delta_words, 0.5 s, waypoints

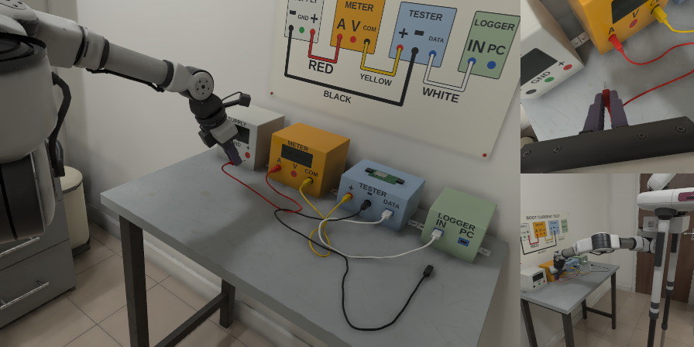R -26 424 897, 42 87 26, 53 -1 -85, 11. Base. Camera 500, 4 46 89, 100 -9 0

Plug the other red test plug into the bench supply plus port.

R left 2 down 25 away 54 ccw 21 tipleft 1 close 11
